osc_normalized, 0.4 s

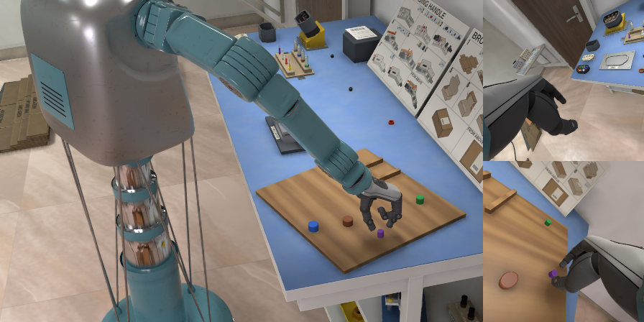R 249 -661 47, 0 0 -100, 86 -50 0, 13, tips 15 27 124, 15 67 125, 7 44 74. L 378 499 247, 0 0 -100, -87 -50 0, 26, tips 15 -18 124, 15 -75 125, 7 -43 74. Base. Camera -668 -1409 949, 51 69 -52, 77 -63 -8

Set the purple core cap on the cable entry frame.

[0.003, 0.000, -0.112, 0.000, 0.000, 0.000, 0.73, 0.000, 0.000, 0.000, 0.000, 0.000, 0.000, 0.000, 0.000, 0.000, 0.000, 0.000, 0.000, 0.000, 0.000, 0.000, 0.45, 0.000, 0.000, 0.000, 0.000, 0.000, 0.000, 0.000, 0.000, 0.000, 0.000, 0.000, 0.000]
